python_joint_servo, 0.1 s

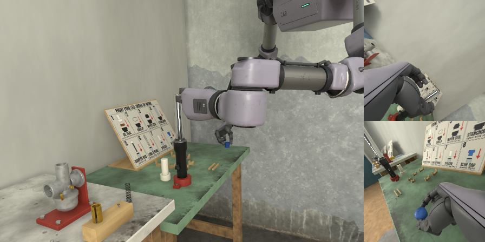R joints -27 39 69 125 -46 -47, 201 -379 50, 0 76 -64, 98 -11 -14, 14, tips 13 26 124, 22 65 125, 5 44 69, -11 40 61, -27 38 55. L joints 14 24 81 113 -77 5, 488 175 359, -34 -94 1, -94 34 -1, 44, tips 15 -17 124, 23 -76 125, 5 -76 125, -11 -40 66, -27 -37 59. Torso joints 598. Base. Camera 680 867 415, -19 -96 -18, -98 21 -6
right.servo_j([-0.476, 0.673, 1.207, 2.178, -0.798, -0.818])
right.gripper.move(0.014)
right.move_thumb(0.013, 0.026, 0.124)
right.move_index(0.022, 0.065, 0.125)
right.move_middle(0.005, 0.044, 0.069)
right.move_ring(-0.011, 0.040, 0.061)
right.move_little(-0.027, 0.038, 0.055)
left.servo_j([0.236, 0.416, 1.420, 1.968, -1.337, 0.094])
left.gripper.move(0.044)
left.move_thumb(0.015, -0.017, 0.124)
left.move_index(0.023, -0.076, 0.125)
left.move_middle(0.005, -0.076, 0.125)
left.move_ring(-0.011, -0.040, 0.066)
left.move_little(-0.027, -0.037, 0.059)
torso.move(0.598)
base.move(0.000, 0.000, 0.000)

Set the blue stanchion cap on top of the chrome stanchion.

right.servo_j([-0.553, 0.725, 1.454, 2.099, -0.676, -0.626])
right.gripper.move(0.001)
right.move_thumb(0.017, 0.040, 0.121)
right.move_index(0.021, 0.052, 0.121)
right.move_middle(0.005, 0.044, 0.066)
right.move_ring(-0.011, 0.041, 0.058)
right.move_little(-0.027, 0.039, 0.053)
left.servo_j([0.251, 0.304, 1.387, 1.861, -1.334, 0.070])
left.move_ring(-0.012, -0.040, 0.066)
left.move_little(-0.027, -0.038, 0.059)
